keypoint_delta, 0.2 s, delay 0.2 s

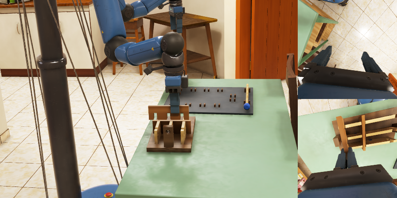R 56 565 1450, 0 100 0, 15 0 99, 9. L 118 498 2441, 0 100 0, -25 0 97, 94. Base. Camera 705, -2 34 94, 100 6 0

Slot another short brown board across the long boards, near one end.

R500534500502500509499500491 L500500500 B500500500
